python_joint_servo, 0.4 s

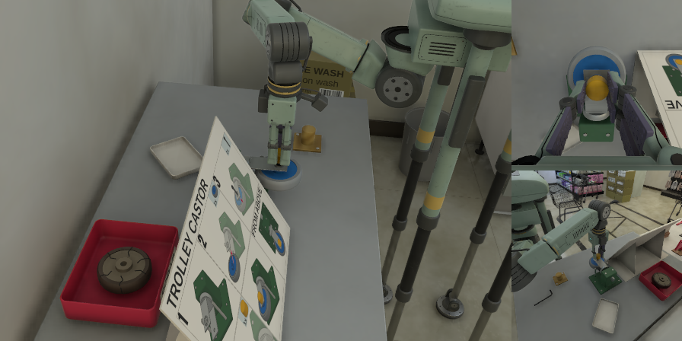R joints 10 108 -68 112 -63 103 -74, 480 312 955, -1 0 -100, -5 100 0, 28. Torso joints 563. Base. Camera 404 1234 1653, 10 -77 -63, -99 -16 3
arm.servo_j([0.175, 1.892, -1.180, 1.959, -1.108, 1.790, -1.288])
arm.gripper.move(0.028)
torso.move(0.563)
base.move(0.000, 0.000, 0.000)

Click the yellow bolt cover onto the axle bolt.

arm.servo_j([0.183, 1.880, -1.188, 1.977, -1.123, 1.776, -1.287])
arm.gripper.move(0.000)
